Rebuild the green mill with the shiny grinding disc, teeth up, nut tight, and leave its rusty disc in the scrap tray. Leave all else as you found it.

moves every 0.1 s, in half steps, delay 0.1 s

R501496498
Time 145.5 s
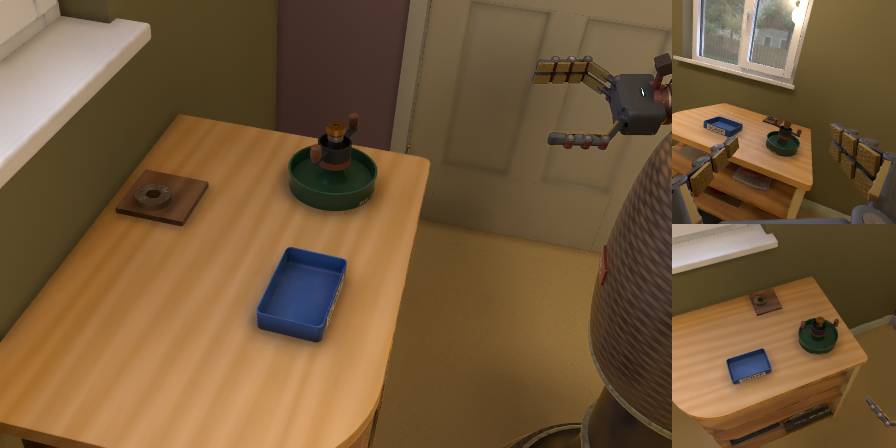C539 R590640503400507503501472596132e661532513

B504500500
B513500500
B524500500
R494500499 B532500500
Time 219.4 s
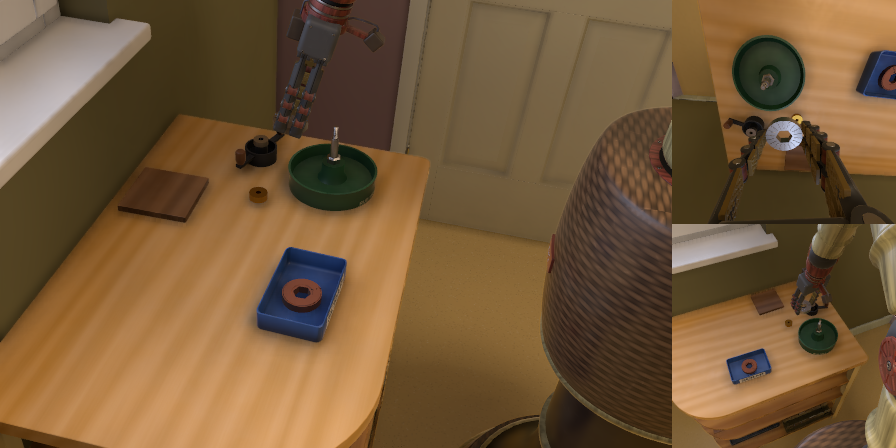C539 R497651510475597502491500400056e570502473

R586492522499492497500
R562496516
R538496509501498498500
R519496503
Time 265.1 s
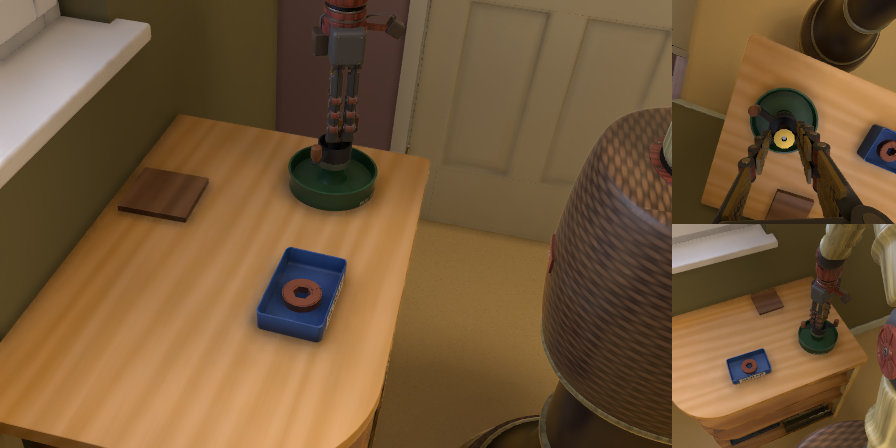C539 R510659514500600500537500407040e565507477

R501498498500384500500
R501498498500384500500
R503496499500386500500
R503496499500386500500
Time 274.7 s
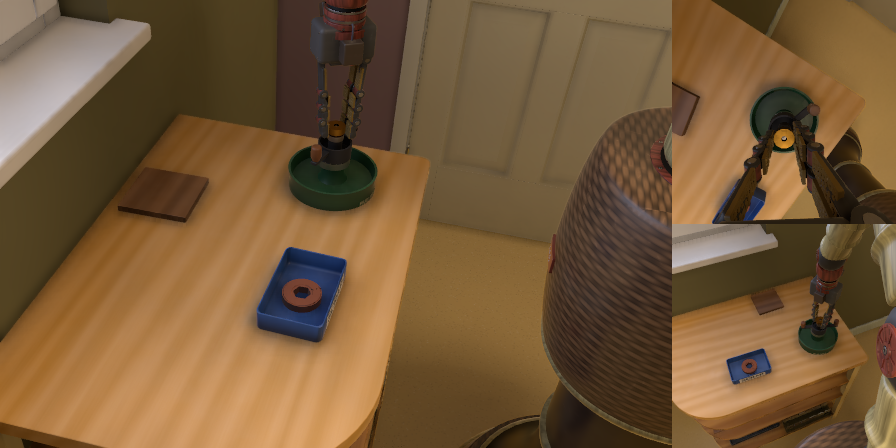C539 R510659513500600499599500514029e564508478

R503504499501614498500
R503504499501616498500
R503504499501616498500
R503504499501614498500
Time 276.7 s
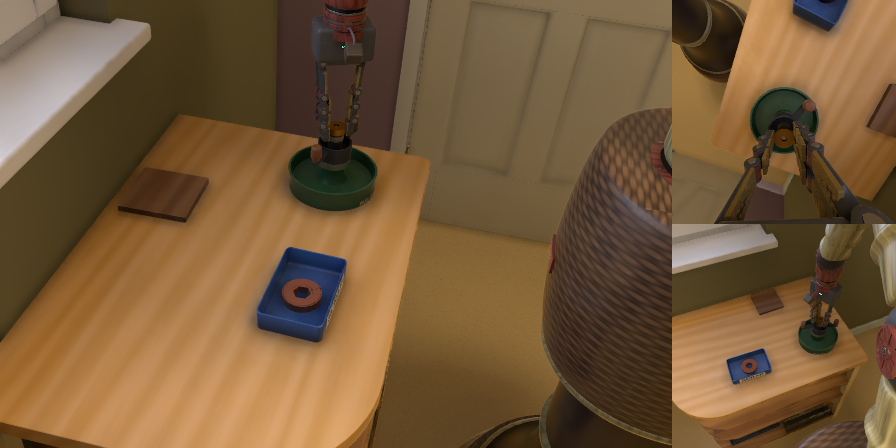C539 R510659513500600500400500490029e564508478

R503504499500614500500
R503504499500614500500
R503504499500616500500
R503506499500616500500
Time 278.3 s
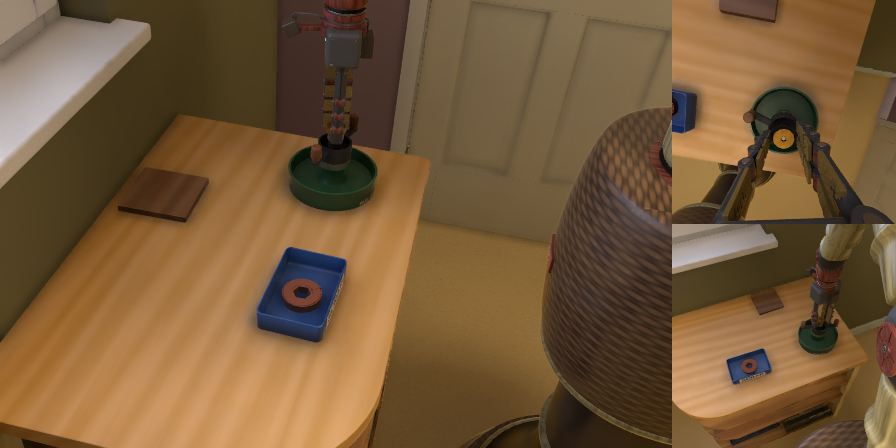C539 R510660514500600500480500598041e564508478

R501496498500386500500
R501498498500384500500
R501496498499384502500
R501496498499386502500
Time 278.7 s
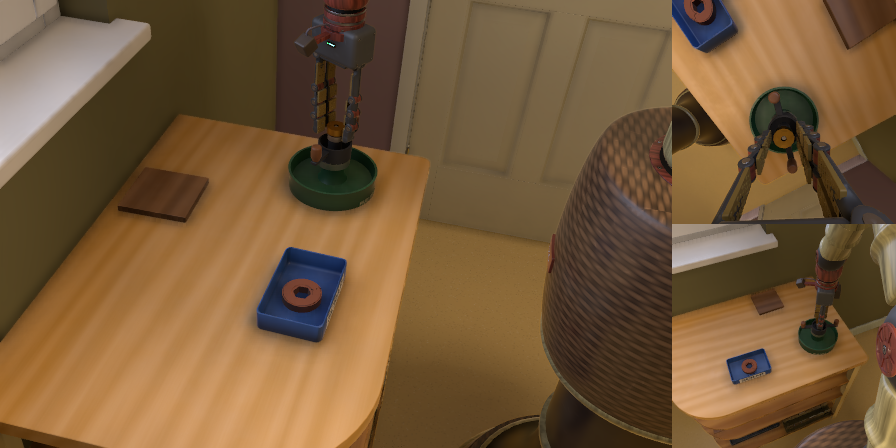C539 R510660514500600500414500551041e564508478

R503496499500386500500
R503498499500386500500
R501498498500386500500
R501496498500384500500
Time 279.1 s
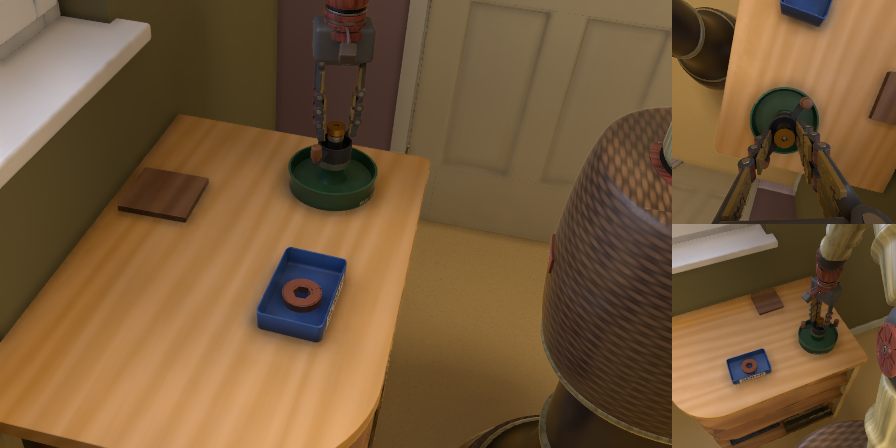C539 R510660514500600500404500472041e564508478

R501496498500384500500
R501496498500386500500
R503496499500386500500
R503496499500384500500
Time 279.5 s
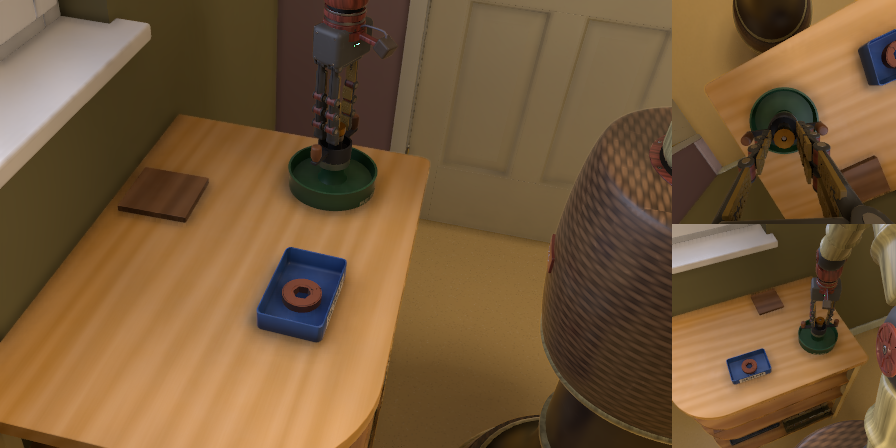C539 R510660513500600500456500410041e564508478

R503496499500384500500
R501496498500386500500
R501496498500386500500
R501498498500386500500
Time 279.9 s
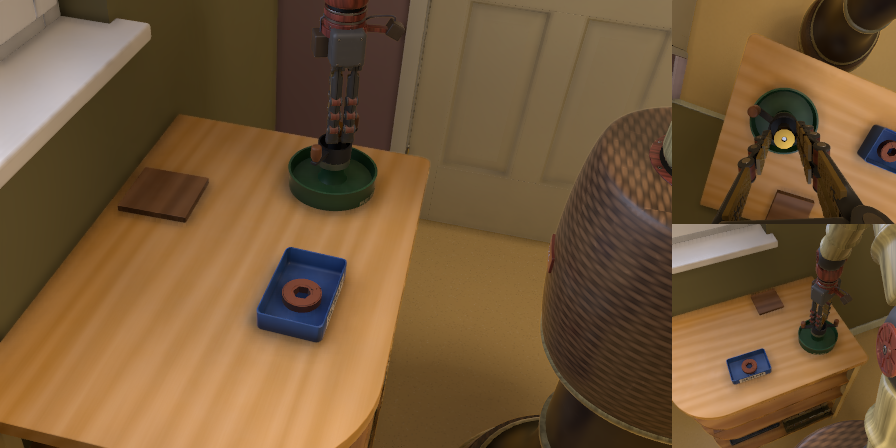C539 R510659514500600500537500407041e564508477

R501498498500386500500
R501496498499384502500
R501496498499384502500
R503496499500386500500
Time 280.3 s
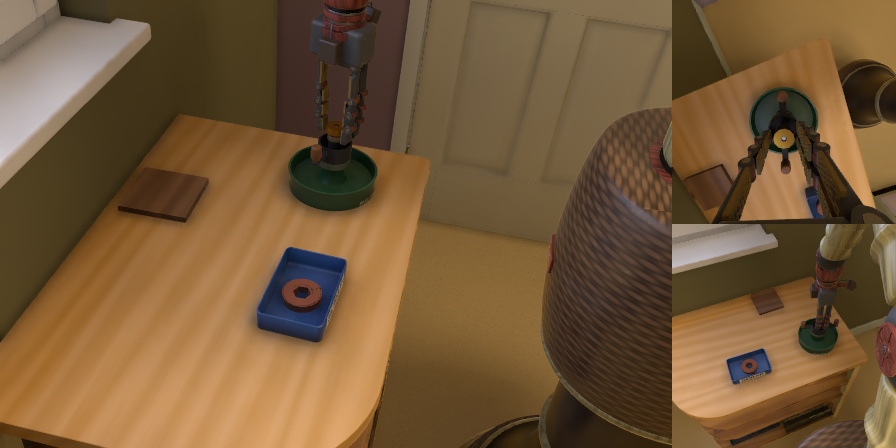C539 R510659514500600500590500456041e564508478

R503496499500386500500
R501496498500384500500
R501496498500388500482
R501496498500410500500
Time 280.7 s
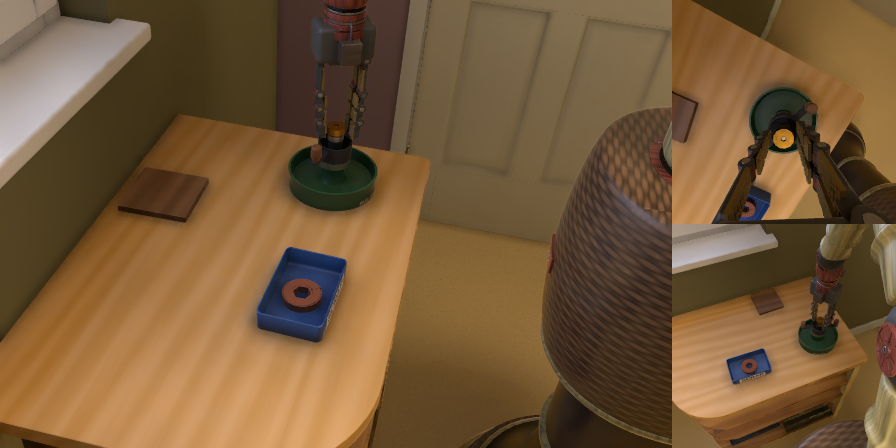C539 R510659514500600500589500546041e564508477

R501496498499436502500
R503498499499466502500
R503498499500488500500
hold
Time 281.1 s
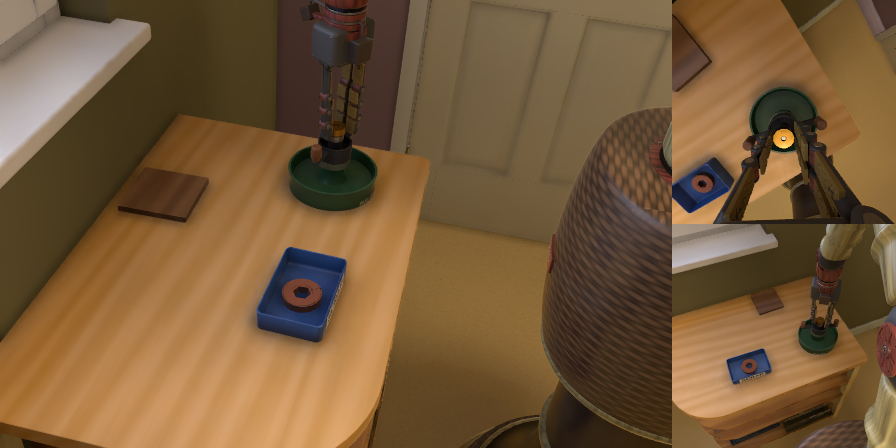C539 R510659513500600500571500570030e564508478

hold
hold
hold
R503500499500510500500
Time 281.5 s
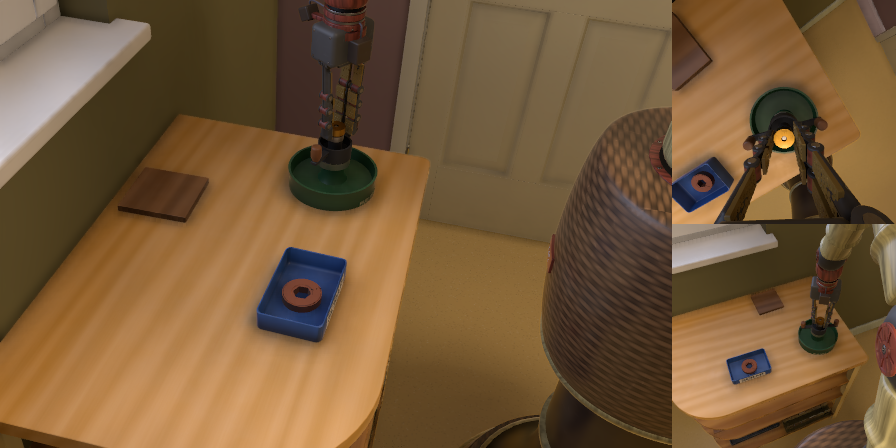C539 R510659513500600500571500570030e564508478

R503504499500524500500
R503506499500542500500
R503506499500560500500
R503506499500584500500
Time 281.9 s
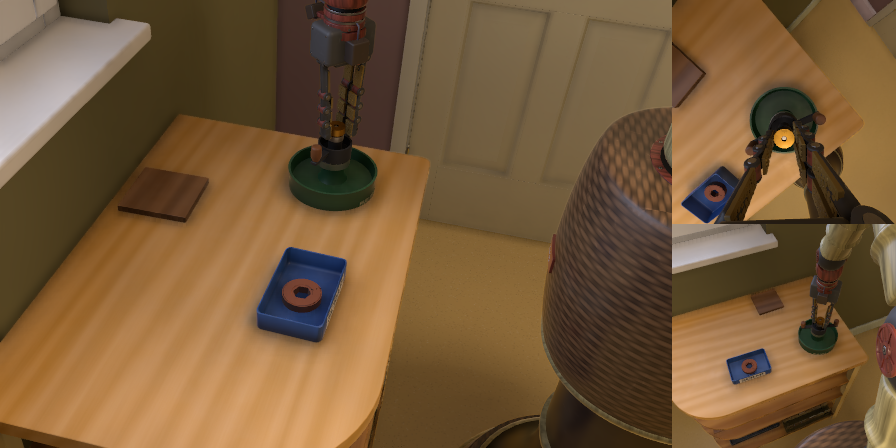C539 R510659513500600500588500548029e564508478

R503506499501598498500
R500498500500480500500
hold
hold
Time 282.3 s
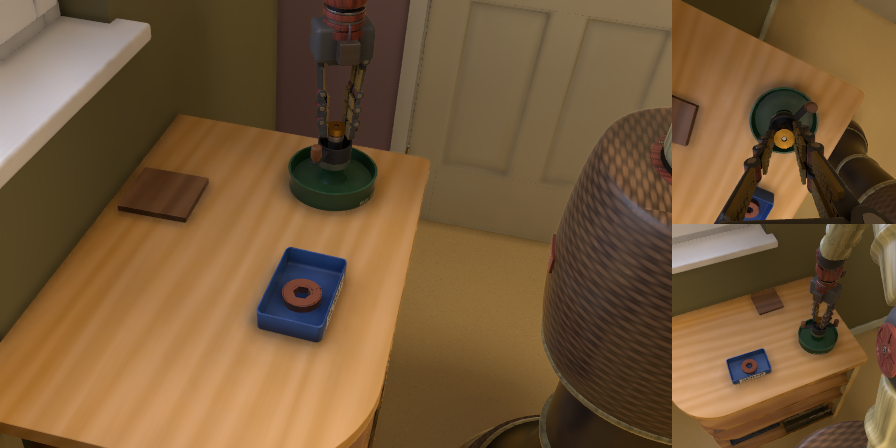C539 R510659514500600500593500538029e564508478

hold
hold
R501504498499504502500
R501508498499512502500
R501510498499520502500
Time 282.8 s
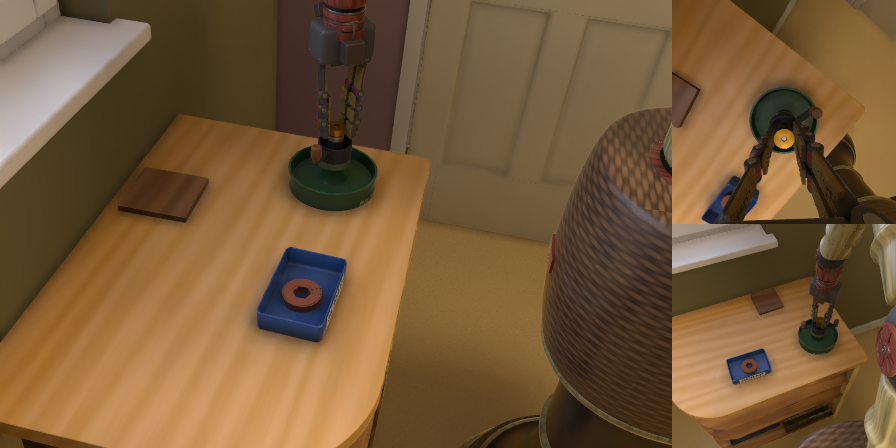C539 R510659514500600500591500541029e564508478

R501510498500524500500
R501510498500526500500
R501510498500526500500
hold
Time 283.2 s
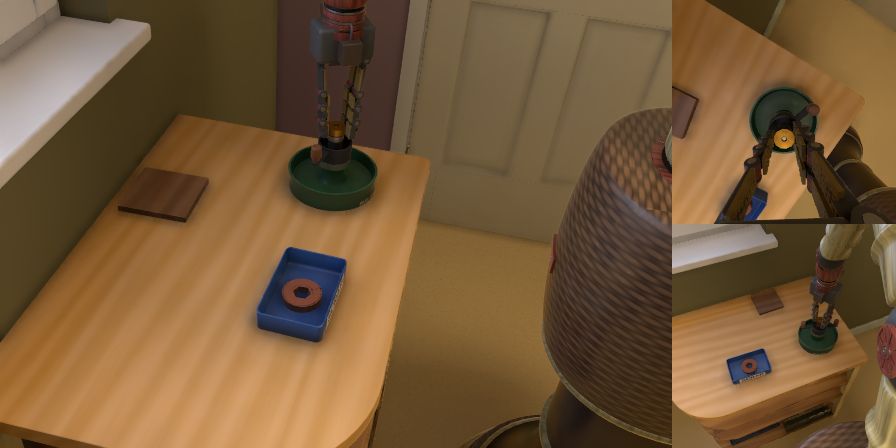C539 R510659514500600500596500527029e563508478

R501510498499510502500
hold
hold
R501504498501504503500
R501498498501502503513
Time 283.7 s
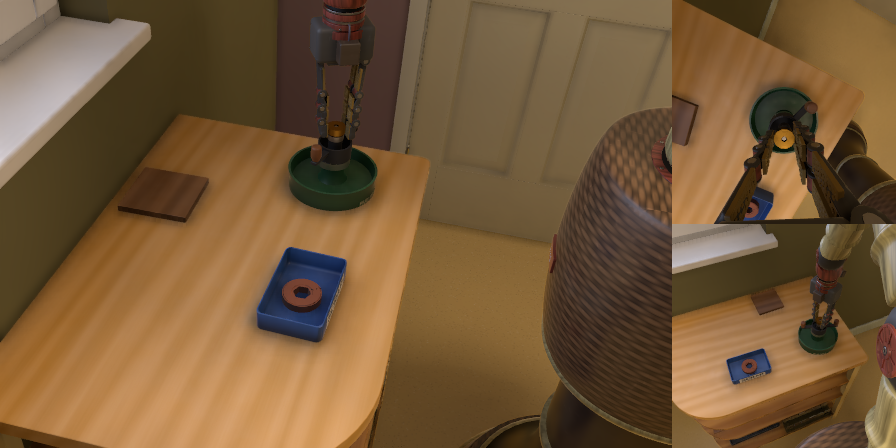C539 R510659514500600500597500524029e564508478

hold
hold
hold
hold
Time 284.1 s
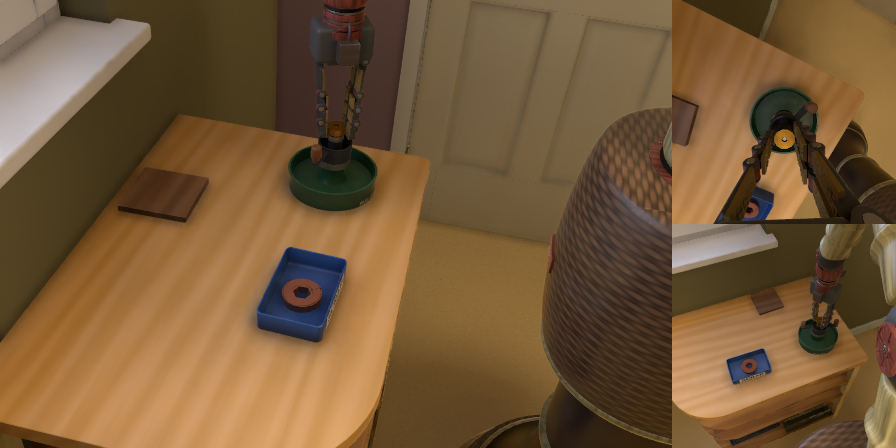C539 R510660514500600500597500523038e564508478

R503494499500500500500
hold
R501490498
R501482498
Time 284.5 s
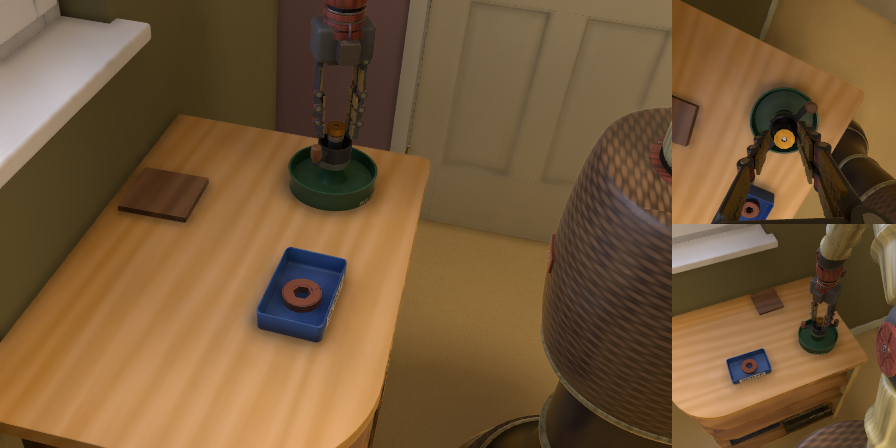C539 R510659514500600500597500523043e564508478

R504466497501502503500
R506454497503504504540
R511448492505506507540
R516450488508510511540
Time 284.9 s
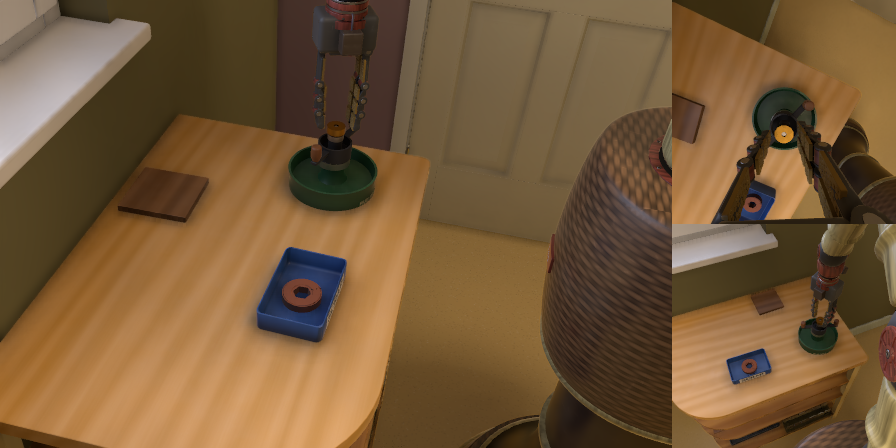C539 R511652513498600501598502521043e569501475

R522454485509516516540
R525456484511520522540
R526458482511522522540
R525458484511522522535
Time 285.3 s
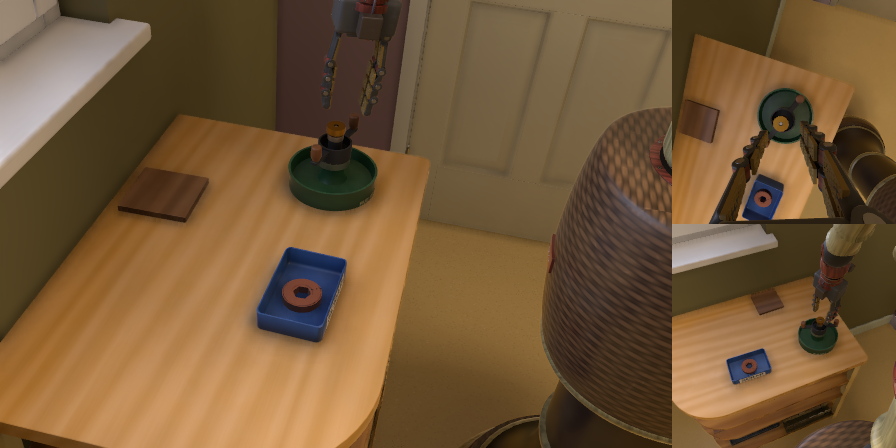C539 R515643511485598509598514510059e581492467

R522462485509518521500
R519466485507516520500
R515474490504512514500
R510482494502508508500
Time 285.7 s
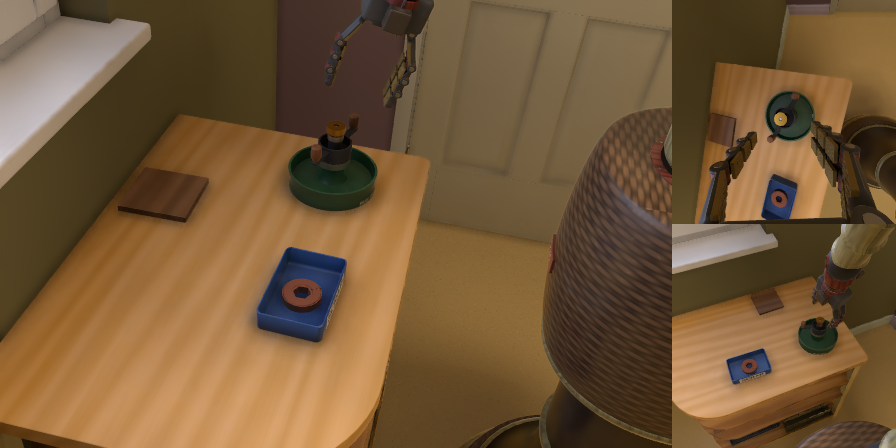C539 R519636507472594518596529499090e590486461

R505492498
R503496499
R503496499499500502500
R503496499
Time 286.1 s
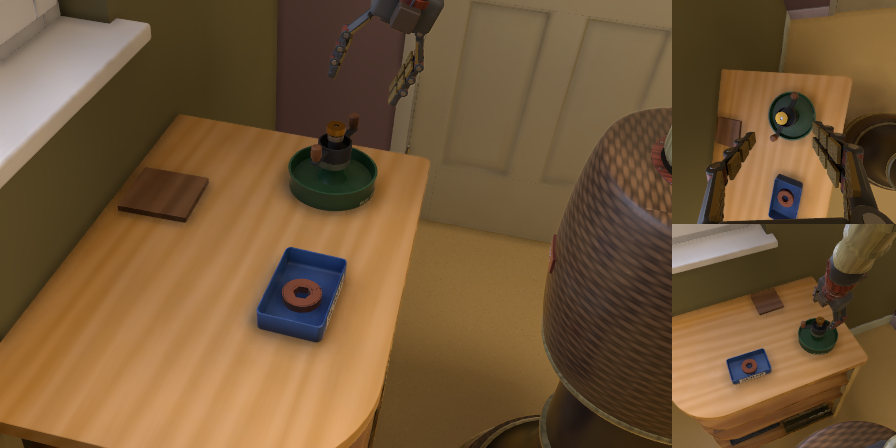C539 R520635507470594519595531497090e592485460

R504496500500500500500
R503498499
hold
hold
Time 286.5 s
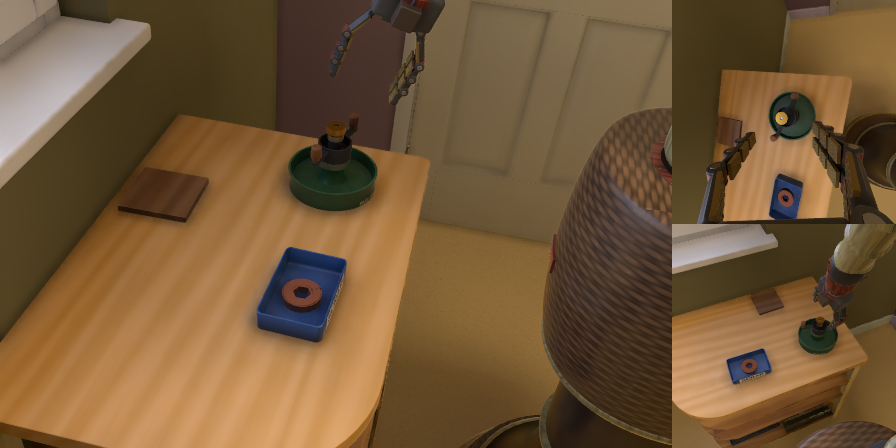C539 R520635507470594519595531497090e592485460

hold
hold
hold
hold
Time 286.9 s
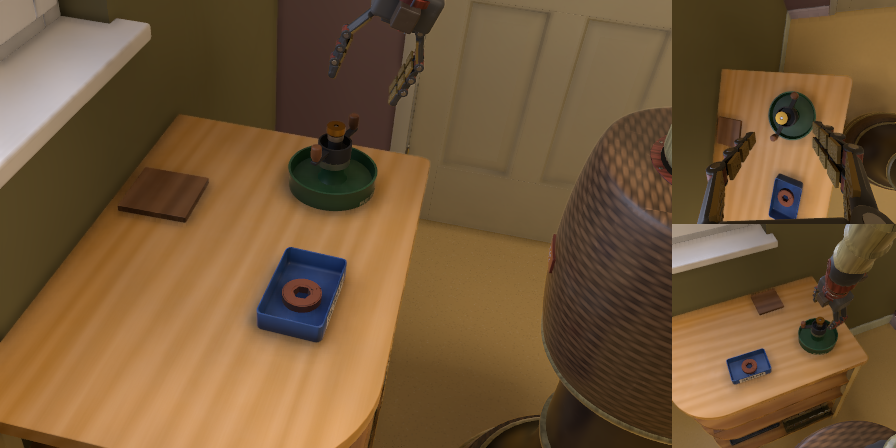C539 R520635507470594519595531497090e592485460

hold
hold
hold
hold
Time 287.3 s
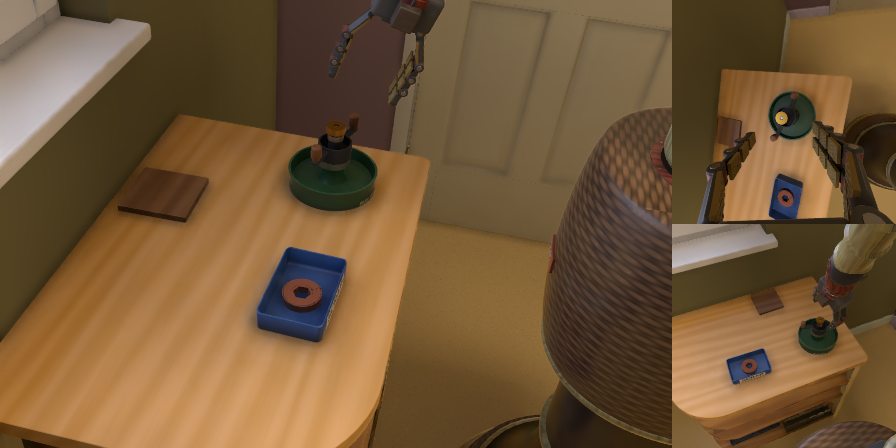C539 R520635507470594519595531497090e592485460

done
